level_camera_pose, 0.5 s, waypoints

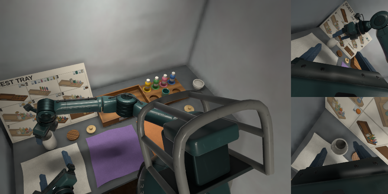R -385 796 460, -31 95 5, 17 1 98, 84. L -284 743 293, -52 23 82, 64 -53 55, 110. Base. Camera 903, 6 74 67, 100 -8 0
R404699365469595505517501598084 L429686323448523582564447555110 B500500500

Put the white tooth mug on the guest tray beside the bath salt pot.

R402708365469595505518501598084 L429686323448523582565447555110
